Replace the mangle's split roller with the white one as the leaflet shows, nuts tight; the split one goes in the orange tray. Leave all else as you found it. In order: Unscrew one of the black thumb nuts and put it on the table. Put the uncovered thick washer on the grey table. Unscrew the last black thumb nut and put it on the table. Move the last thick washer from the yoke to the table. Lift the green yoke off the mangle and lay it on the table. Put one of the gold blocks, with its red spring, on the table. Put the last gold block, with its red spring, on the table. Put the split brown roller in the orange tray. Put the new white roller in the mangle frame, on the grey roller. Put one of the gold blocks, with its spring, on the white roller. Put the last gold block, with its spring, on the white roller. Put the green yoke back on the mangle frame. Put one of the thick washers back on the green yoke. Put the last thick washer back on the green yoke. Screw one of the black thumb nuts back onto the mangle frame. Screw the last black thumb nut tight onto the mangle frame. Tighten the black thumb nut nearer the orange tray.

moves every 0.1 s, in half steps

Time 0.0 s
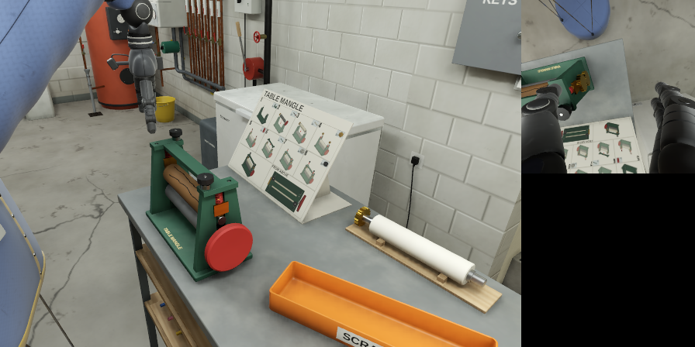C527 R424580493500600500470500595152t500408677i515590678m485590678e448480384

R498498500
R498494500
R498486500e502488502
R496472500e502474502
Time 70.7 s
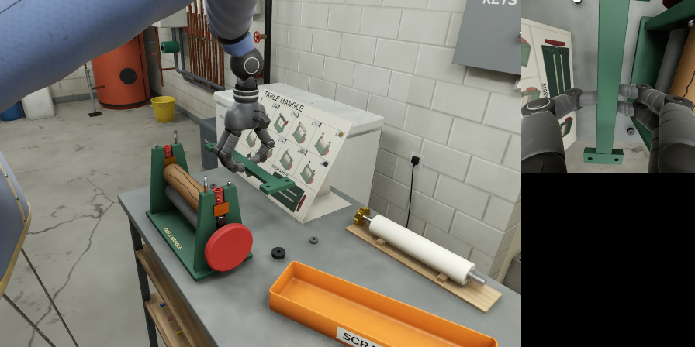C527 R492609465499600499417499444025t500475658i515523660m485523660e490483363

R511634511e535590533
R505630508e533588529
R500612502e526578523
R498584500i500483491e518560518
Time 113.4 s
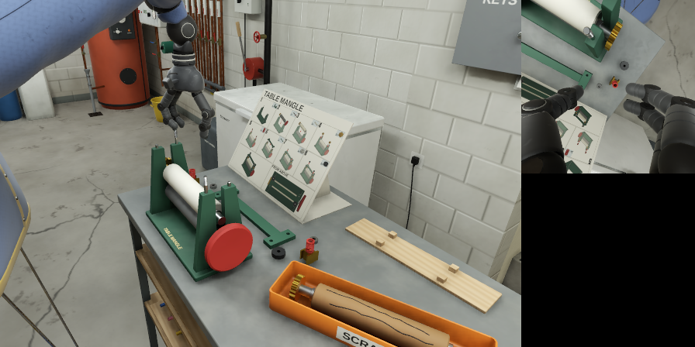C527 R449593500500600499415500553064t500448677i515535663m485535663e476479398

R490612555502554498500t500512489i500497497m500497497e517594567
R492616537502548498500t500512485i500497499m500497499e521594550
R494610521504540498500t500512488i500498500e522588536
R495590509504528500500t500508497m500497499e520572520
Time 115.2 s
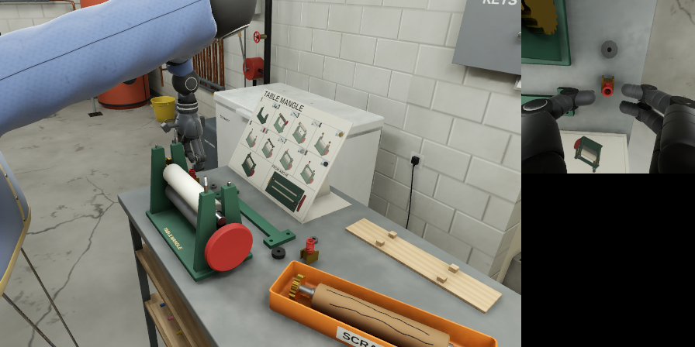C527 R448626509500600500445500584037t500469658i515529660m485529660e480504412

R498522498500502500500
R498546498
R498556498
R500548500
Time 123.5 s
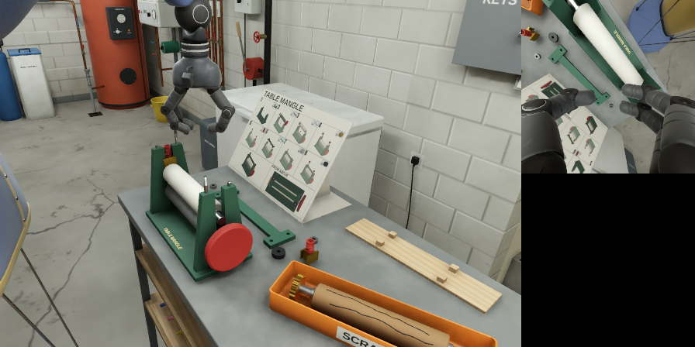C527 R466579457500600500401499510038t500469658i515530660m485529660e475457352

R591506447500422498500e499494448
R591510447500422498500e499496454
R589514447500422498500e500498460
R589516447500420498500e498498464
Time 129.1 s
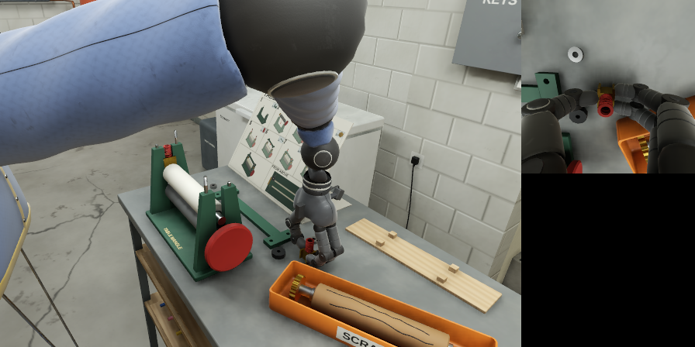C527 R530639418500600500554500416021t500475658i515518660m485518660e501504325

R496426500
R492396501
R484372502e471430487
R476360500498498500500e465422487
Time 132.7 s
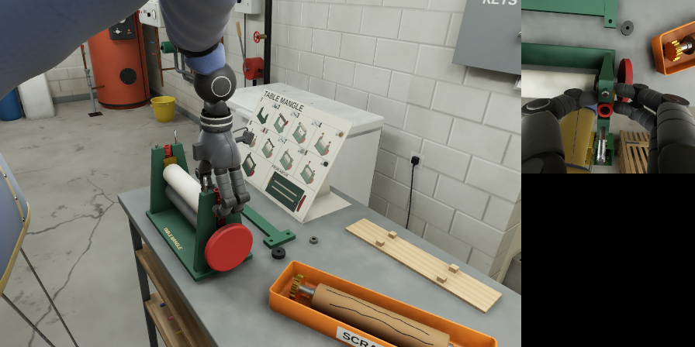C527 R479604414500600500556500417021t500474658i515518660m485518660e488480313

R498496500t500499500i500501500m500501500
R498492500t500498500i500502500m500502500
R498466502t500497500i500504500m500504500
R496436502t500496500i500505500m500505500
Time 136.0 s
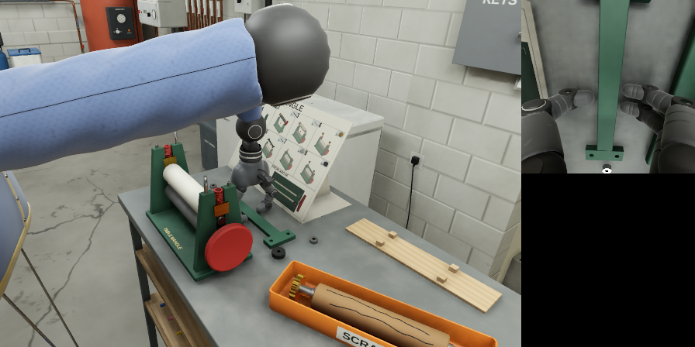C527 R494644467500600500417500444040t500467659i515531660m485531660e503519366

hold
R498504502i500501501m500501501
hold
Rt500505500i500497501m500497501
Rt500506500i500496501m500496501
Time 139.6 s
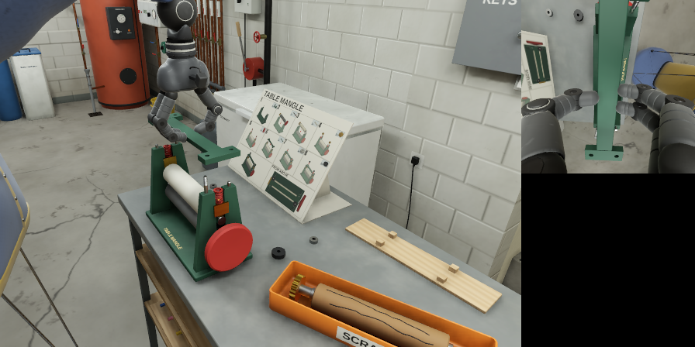C527 R459577444502600500417502444025t500475658i515523659m485523659e482466340

R490528497e512518501
R498514500e508512499
Re502504496
hold
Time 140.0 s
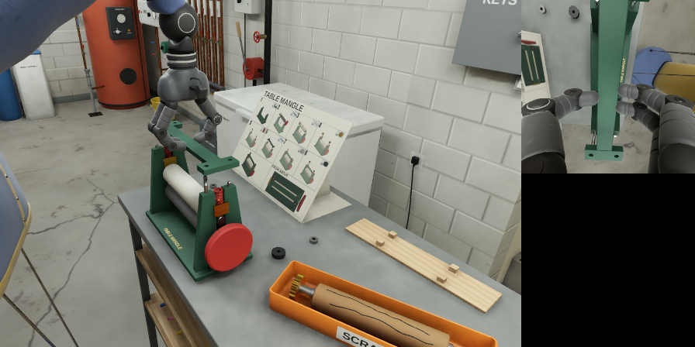C527 R459582444500600500417500444025t500475658i515523659m485523659e483468341

hold
hold
hold
hold
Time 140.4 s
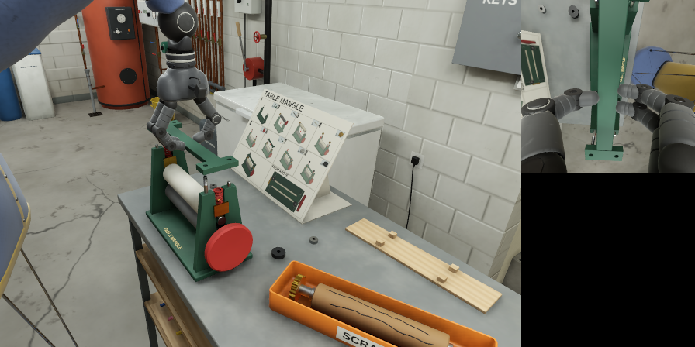C527 R459581444500600500417500444025t500475658i515523659m485523659e483468341

hold
R496494502
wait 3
R498500500
R498506500
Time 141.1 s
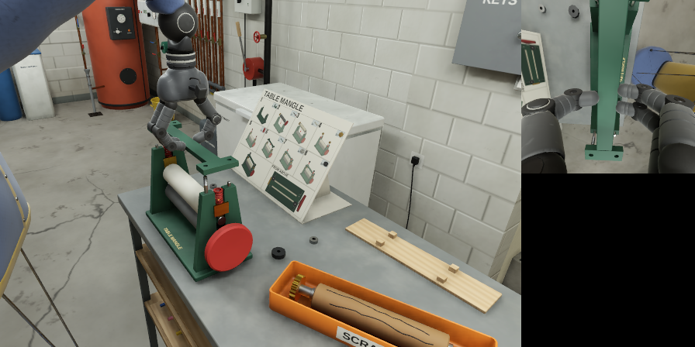C527 R459582444500600500417500444025t500475658i515523659m485523659e484468341

R496506500
R496504500
R496502500
R496500500
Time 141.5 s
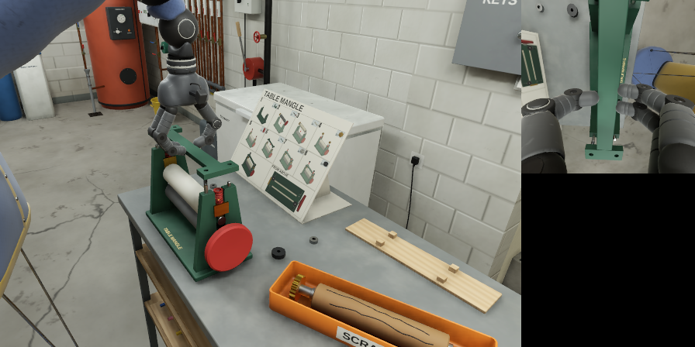C527 R459584443500600500417500444025t500475658i515523659m485523660e485470341

hold
hold
R496494502
hold
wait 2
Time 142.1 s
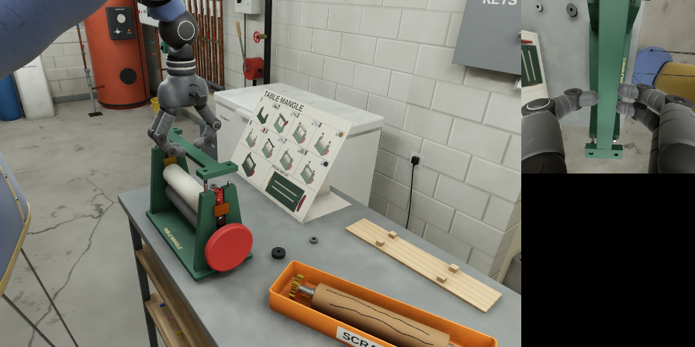C527 R459585443500600500417500444025t500475658i515523659m485523660e485470342

R498508502
R498524502e513516505
R498530500e513520505
R496522500e510518503
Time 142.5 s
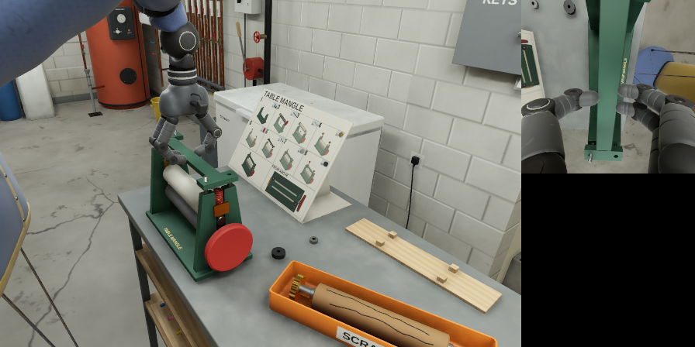C527 R459591444500600500417500444025t500475658i515523659m485523660e486472343

R496518500e510516501
R496510500e506510501
Re504506498
hold
R498496502
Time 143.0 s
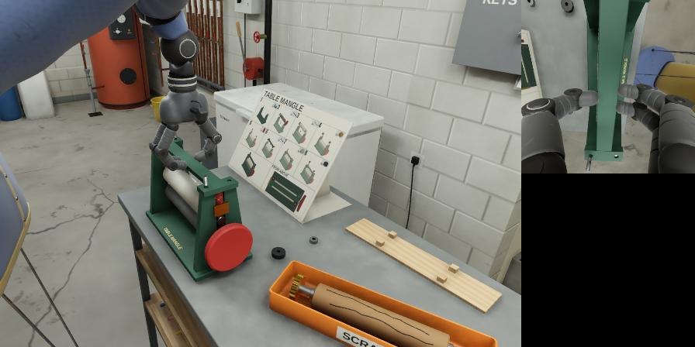C527 R459593443500600500417500444025t500475658i515523659m485523659e488475344

hold
R498500502t500513494i500488495m500488495
Rt500505498i500496498m500496498
R498498502t500499500i500501500m500501500
R498498502t500498500i500502500m500502500
Rt500497500i500503500m500503500
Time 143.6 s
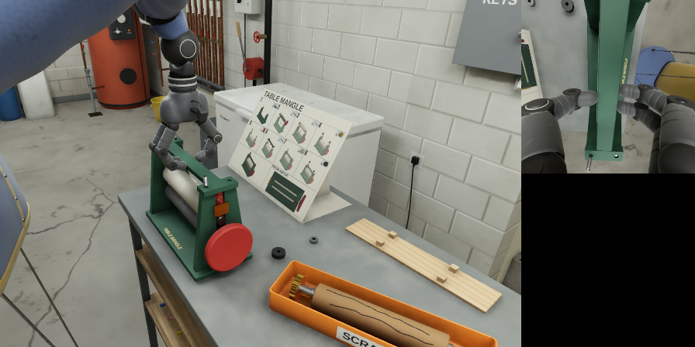C527 R459593444500600500417500444030t500473658i515525660m485525660e488475344

Rt500496500i500503500m500503500
R496494502t500494500i500506500m500506500
R497468506t500496500
R498442516i500503500m500503500e481470496
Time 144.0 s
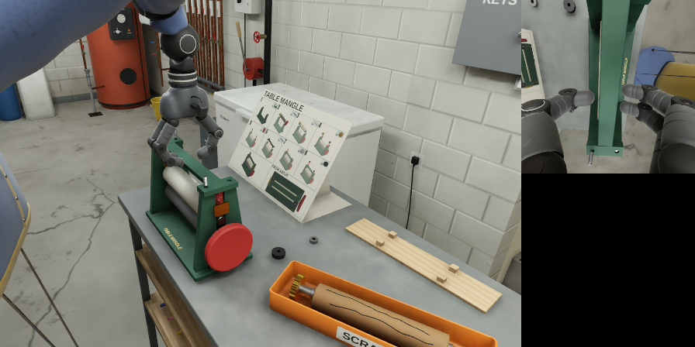C527 R459591444500600500417500444040t500468658i515530660m485530660e487474344

R501438548t500500501e477466526
R502448584e476474565
R506464620e478486601
R508478638e478496617
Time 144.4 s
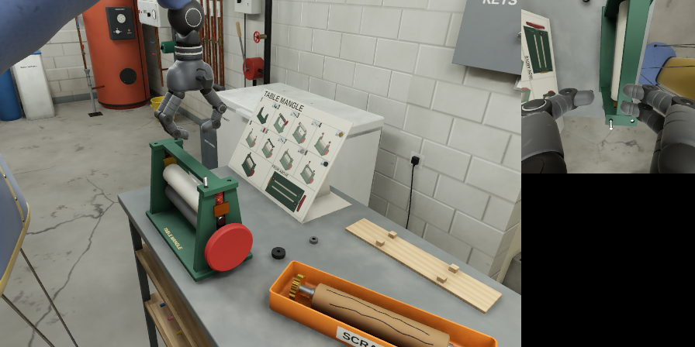C527 R460580459500600500417500444041t500467659i515531660m485531660e482467356

R508494642500500500500e478506625
R508510638e478516623
R507534626e484532618
R505560612e489548610
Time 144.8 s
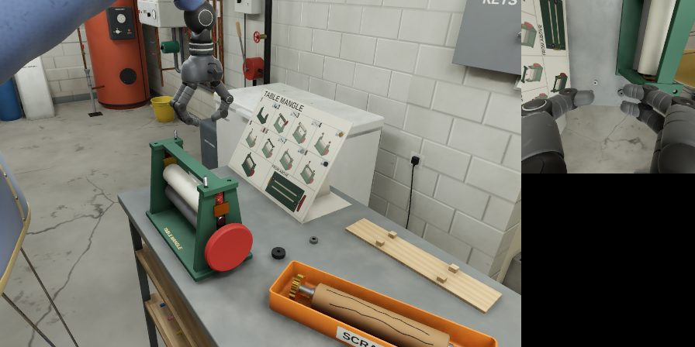C527 R463584491499600499417499444041t500468659i515531660m485531660e477470383

R503588592e501566594
R503612574e510578581
R503628554e517586567
R500636538e519586552
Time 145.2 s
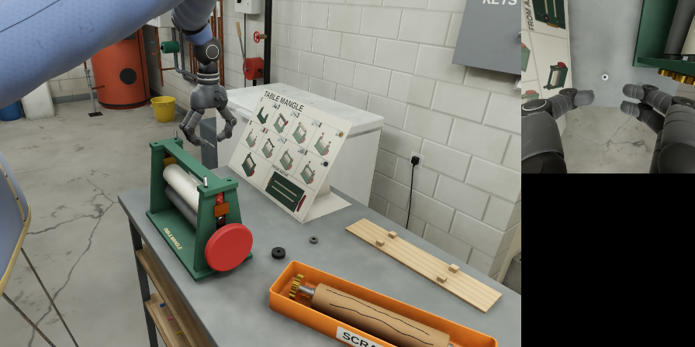C527 R464608505499600499417499444041t500468659i515531660m485531660e477484401

R498640522
R497632512
R498608502
R496578498
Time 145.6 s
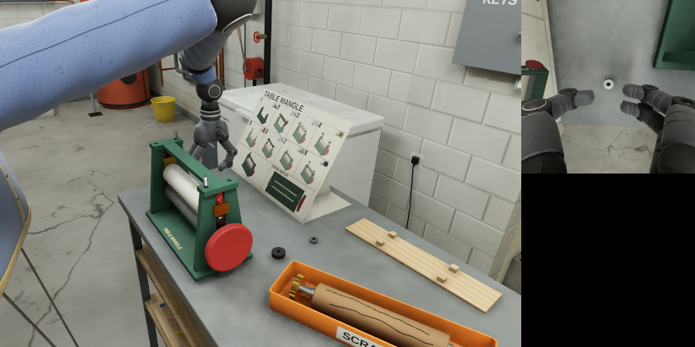C527 R464633508500600499417499444041t500468659i515531660m485531660e481501410

R498544496
R498516498
hold
hold
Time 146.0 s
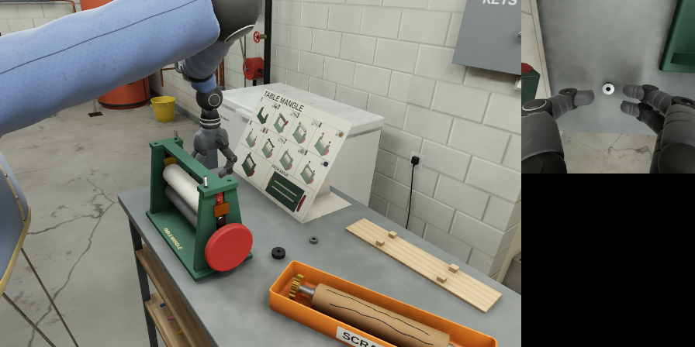C527 R464637508500600500417500444041t500468659i515531660m485531660e482505410

R498500500
hold
R498500498
hold
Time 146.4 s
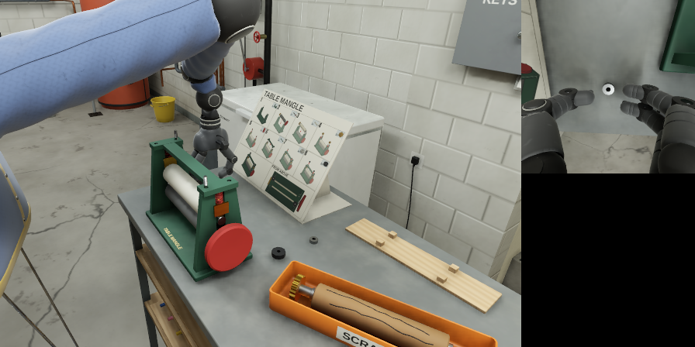C527 R464637508500600500417500444041t500468659i515531660m485531660e482506410

hold
hold
R500518498t500506500i500495500m500495500
R502536498
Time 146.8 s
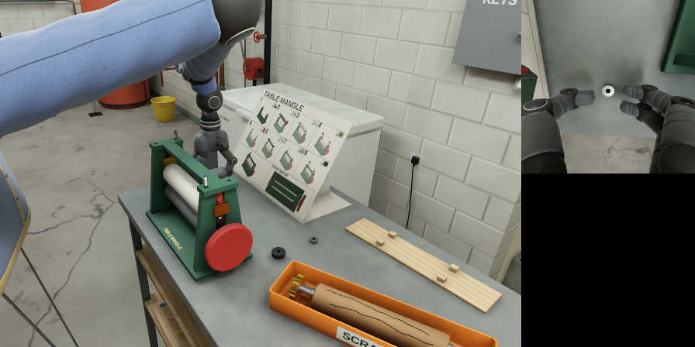C527 R464640507500600500417500444036t500470659i515529660m485529660e482506410

R502538498i500495500m500495500
R500524498t500503500i500496500m500496500e502514504
R498510498
Rt500499500
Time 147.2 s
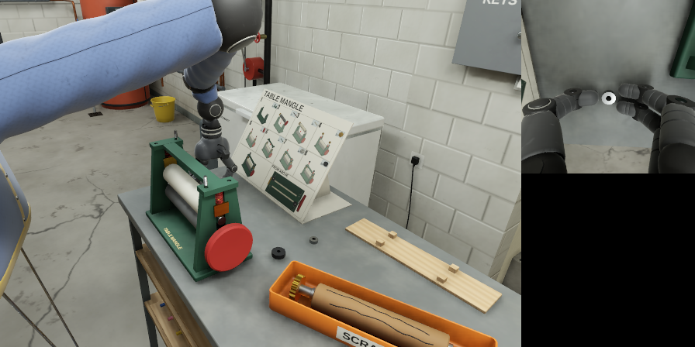C527 R465644507500600500417500444027t500474658i515524660m485524660e483509411

Rt500506497i500494498m500494498
Rt500512494i500489496m500489496
hold
Rt500506498
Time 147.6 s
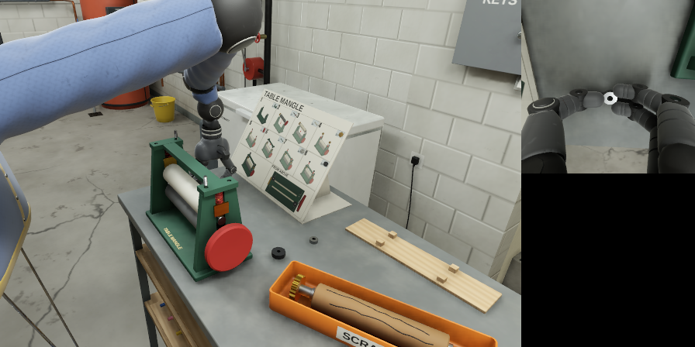C527 R465645507500600500417500444010t500483654i515516657m485516657e483510411

Rt500502501i500497500m500496500
Rt500500502i500499501m500498501
Rt500501501i500497500m500497500
Rt500502500m500496499
Ri500497499
Rt500504500i500495499m500495499
hold
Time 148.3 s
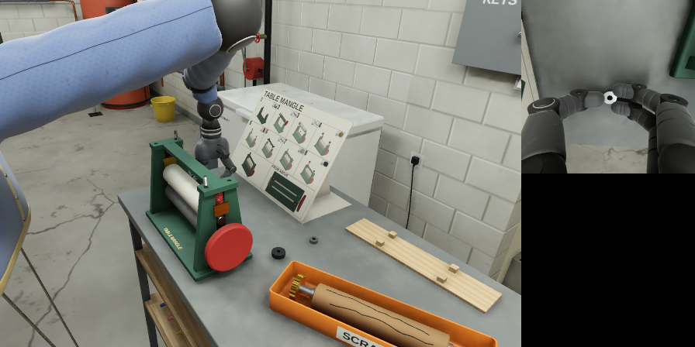C527 R465644507500600500417500444009t500483656i515515658m485515659e483509411

hold
Rt500504499
R498500500m500495498
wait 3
R498488500
R498470500
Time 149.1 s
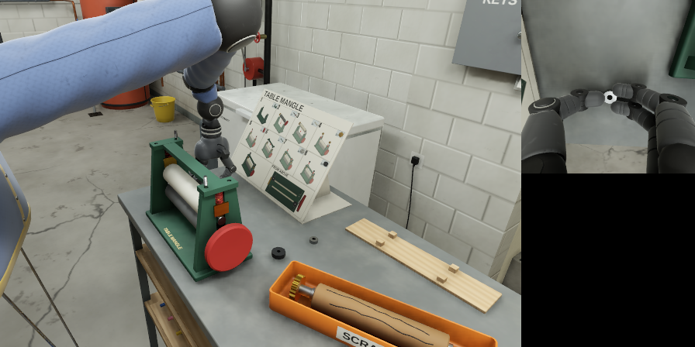C527 R465643507500600500417500444009t500484657i515515659m485515660e483509411

R498438500t500505498i500494497m500494497
R498406496
R495378492e485426473
R491362489e481416468
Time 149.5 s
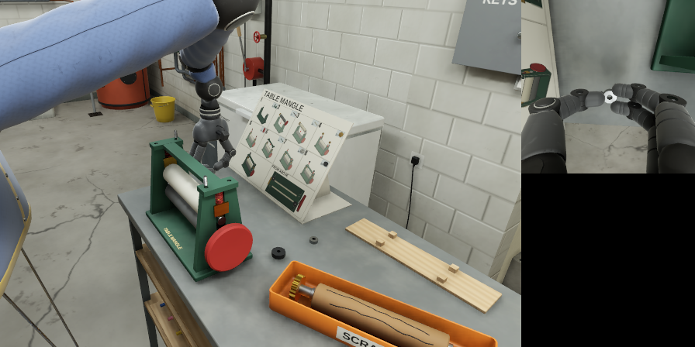C527 R465629507500600500417500444009t500484657i515515660m485515660e481498406

R486358481e480416462
R483360474e479418456
R476364462e479418448
R467372449e482424440
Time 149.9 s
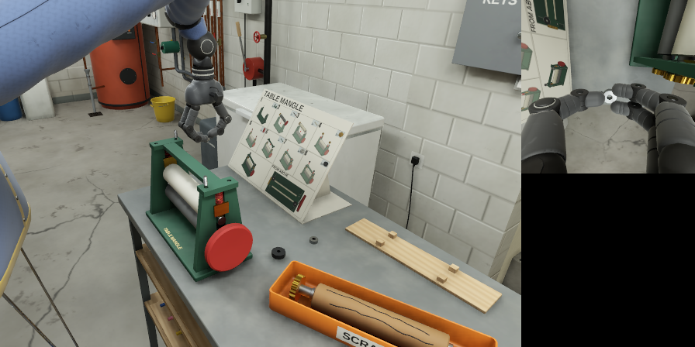C527 R461597501501600501417501444009t500484657i515515660m485515660e477480396

R457390432e489434431
R450414419e497448426
R445446411e507466427
R445474415e512482437
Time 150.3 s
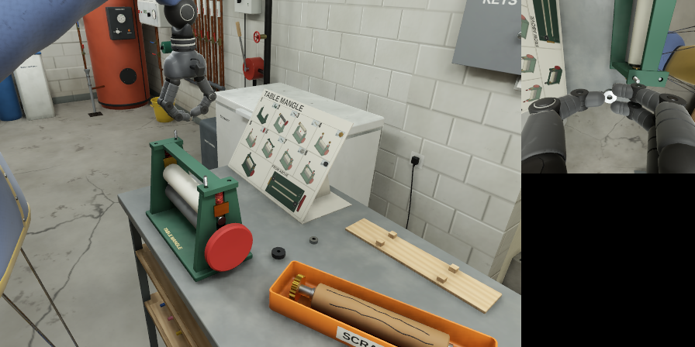C527 R451579485501600501417502444009t500484657i515515660m485515660e475467380

R460504440e516500460
R474524464e516514482
R487526487
R494512499
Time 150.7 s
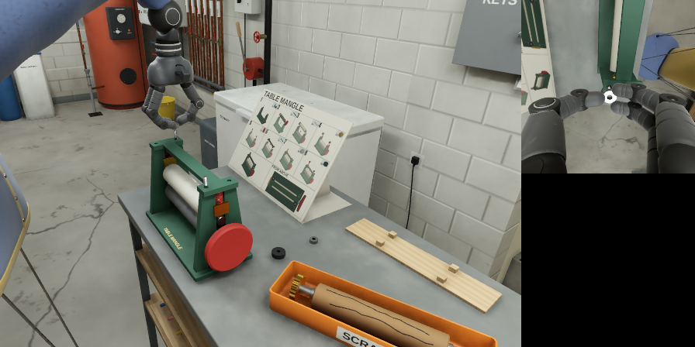C527 R446582476501600500417501444009t500484657i515515660m485515660e478468375

hold
R496498500
hold
hold
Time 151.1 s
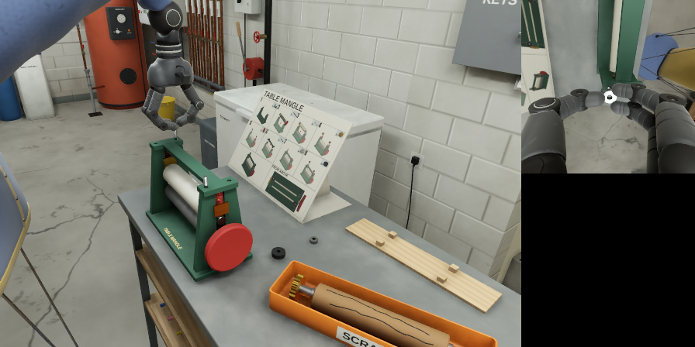C527 R446582476500600500417500444009t500484657i515515660m485515660e478468375

hold
hold
hold
hold
R496498502
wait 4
R498500502
R498504502
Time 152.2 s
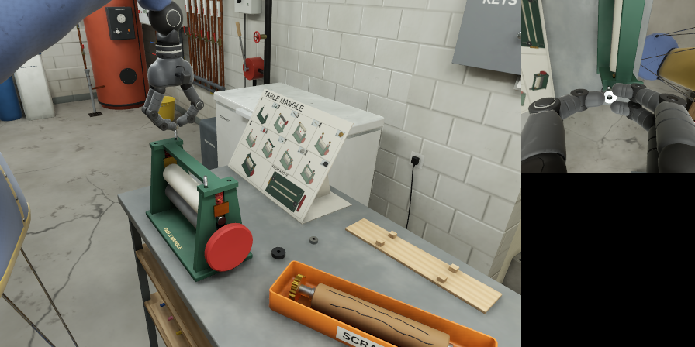C527 R446582476500600500417500444009t500484657i515515660m485515660e478469375

R498508502
R498508500
R498506500
hold
